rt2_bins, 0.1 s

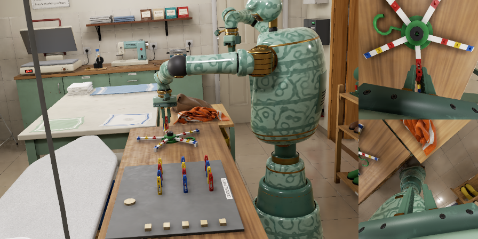R 299 -159 328, 0 0 -100, 0 -100 0, 21. L 534 150 77, 0 1 -100, 93 37 0, 12. Base. Camera -371 1798 598, 44 -86 -27, -90 -44 -7

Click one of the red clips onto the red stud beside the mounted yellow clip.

0 128 128 128 128 128 128 206 128 129 125 128 128 129 255 128 128 128
